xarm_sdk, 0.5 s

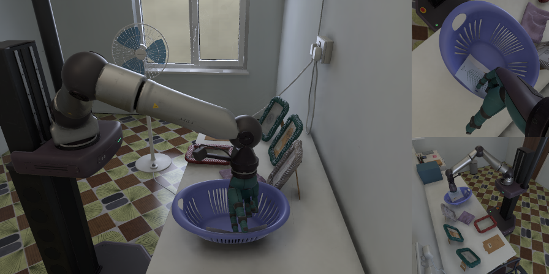R 595 -249 105, 13 -66 -74, -13 73 -67, 65, tips 11 -26 117, 21 65 125, 6 44 74, -10 40 66, -21 39 60. Camera 602 -779 617, -14 88 -45, 99 14 -2
arm.set_servo_cartesian([595.3, -249.0, 105.2, -137.9, 0.4, -169.2])
arm.set_gripper_position(576)
arm.move_thumb(11.4, -25.8, 116.9)
arm.move_index(20.7, 65.0, 125.3)
arm.move_middle(6.4, 43.6, 74.2)
arm.move_ring(-9.6, 40.1, 66.1)
arm.move_little(-21.1, 38.9, 59.7)

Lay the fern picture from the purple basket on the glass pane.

arm.set_servo_cartesian([596.5, -257.0, 114.3, -142.5, 0.4, -169.2])
arm.set_gripper_position(573)
arm.move_thumb(11.2, -26.3, 116.6)
arm.move_middle(6.3, 43.6, 74.7)
arm.move_ring(-10.0, 40.2, 66.6)
arm.move_little(-20.8, 38.9, 60.2)
